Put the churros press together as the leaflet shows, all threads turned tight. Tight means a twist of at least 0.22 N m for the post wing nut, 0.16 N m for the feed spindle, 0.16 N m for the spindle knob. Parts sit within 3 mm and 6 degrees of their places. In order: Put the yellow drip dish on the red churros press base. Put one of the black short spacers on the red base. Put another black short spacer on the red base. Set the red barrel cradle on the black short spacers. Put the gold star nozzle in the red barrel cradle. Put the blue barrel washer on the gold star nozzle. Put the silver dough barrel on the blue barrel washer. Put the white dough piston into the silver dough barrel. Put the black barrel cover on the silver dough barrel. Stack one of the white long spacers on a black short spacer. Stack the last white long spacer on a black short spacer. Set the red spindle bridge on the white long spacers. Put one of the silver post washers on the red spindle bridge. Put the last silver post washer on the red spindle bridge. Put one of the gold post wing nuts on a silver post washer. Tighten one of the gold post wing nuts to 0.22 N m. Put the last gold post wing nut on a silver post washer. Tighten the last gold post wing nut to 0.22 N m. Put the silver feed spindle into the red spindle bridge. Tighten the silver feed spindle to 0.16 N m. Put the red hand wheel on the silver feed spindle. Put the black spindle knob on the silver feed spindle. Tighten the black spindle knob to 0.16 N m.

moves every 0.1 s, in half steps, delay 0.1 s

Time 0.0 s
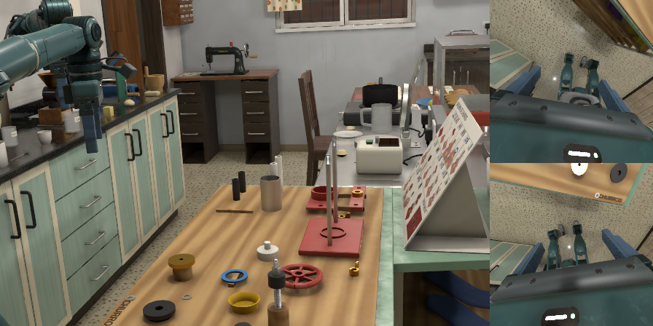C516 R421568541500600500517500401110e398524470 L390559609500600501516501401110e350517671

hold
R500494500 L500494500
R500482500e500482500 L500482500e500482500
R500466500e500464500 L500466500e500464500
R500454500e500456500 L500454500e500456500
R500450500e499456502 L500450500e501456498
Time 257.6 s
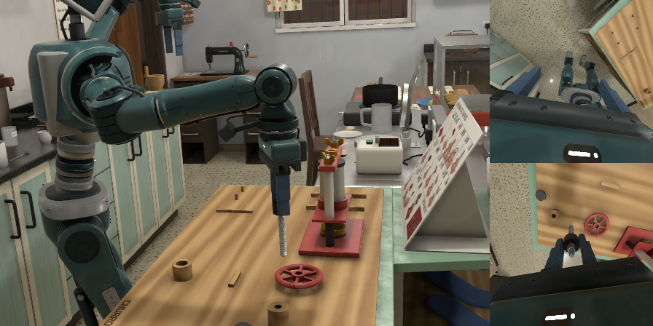C516 R512588499500600500467500595029e440549516 L445541704499600501535501406110e394499756

R526458595502422501500
R527458597502424501500
R525458597503424499500
R527458597501424498500
R526458595500424500500
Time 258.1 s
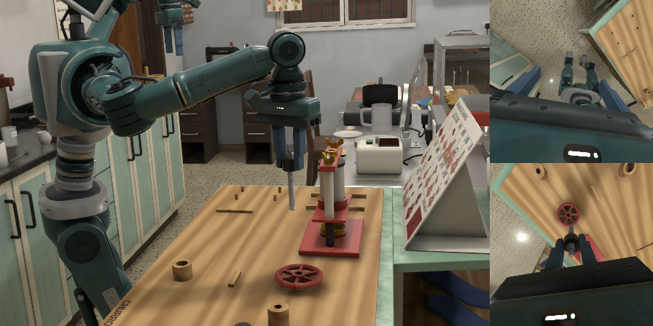C516 R518577525501600500413500549029e447546518 L445541704500600501535501406110e394499756

R526458595500424500500
R526458595502424501500e544470524
R526458595502424501500e545466527
R526456595500424500500e545460531
R527458591500424500500
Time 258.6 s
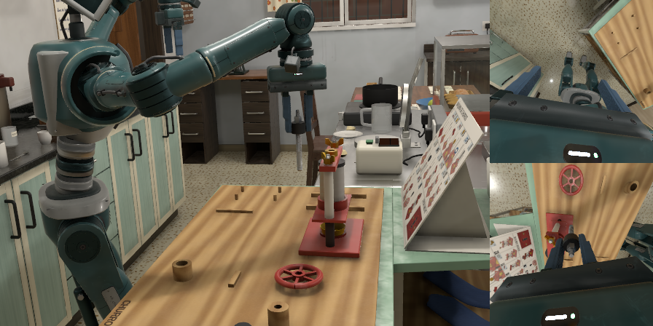C516 R524565551500600500402500478029e459537525 L445541704499600501535501406110e394499756

R534458585501424498500
R551464571502424501500
R569470553500424500500
R570488534500428500500
R557506519501438498500
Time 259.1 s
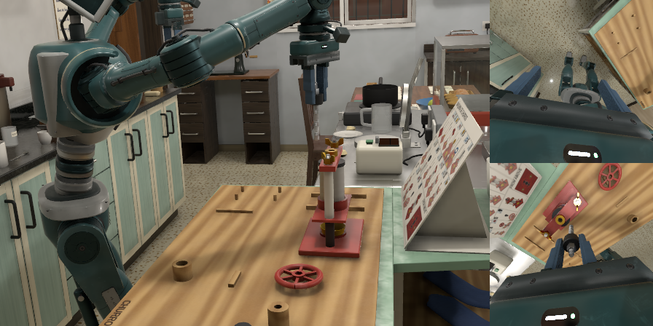C516 R536557568500600500435500424029e471529537 L445541704500600501535501406110e394499756

R532520506501454498500
R511524500498472499500
R503516499500486500500
hold
hold
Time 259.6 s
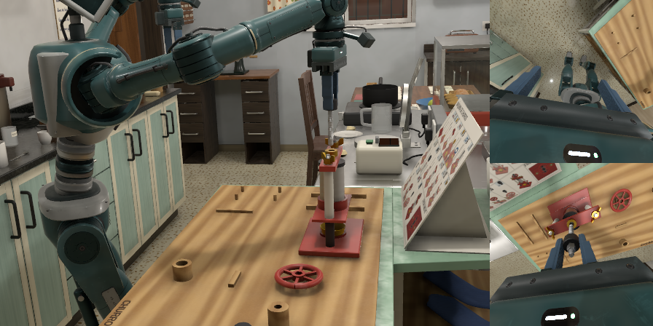C516 R543561570500600501462501408029e476529543 L445541704500600501535501406110e394500756

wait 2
R499508497498498499500
R499516497498496499500
R499518497
R500514500
R500508500
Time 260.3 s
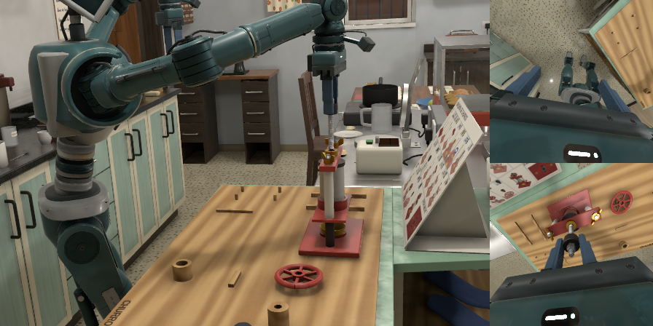C516 R543564569500600500463500407029e476530542 L445541704500600501535501406110e394500756

hold
R500500500
hold
R500502500
R500518500
R500534500
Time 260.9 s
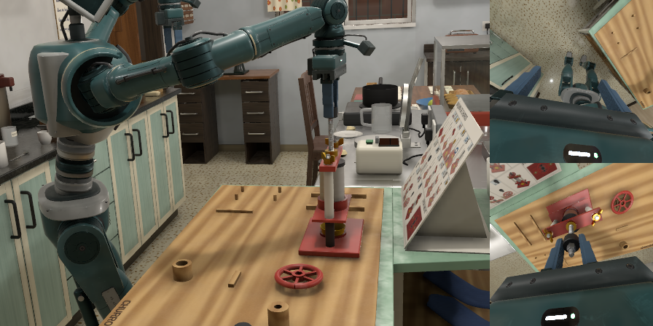C516 R543566569500600500463500407029e475531541 L445541704500600501535501406110e394500756

R500546500
R500548500
R500544500
R500538500
R498528499e494504493
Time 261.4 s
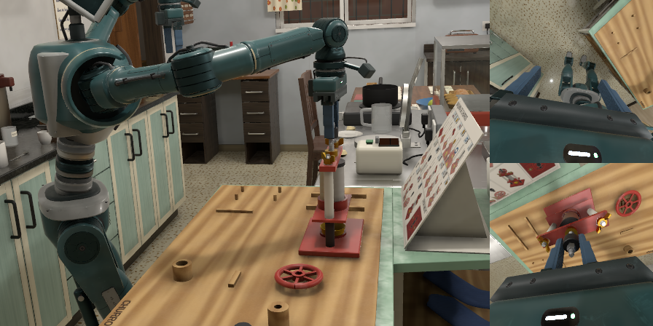C516 R543578569500600500463500407029e475535539 L445541704500600501535501406110e394500756

R498518499e499496497
Re498496499
hold
hold
hold
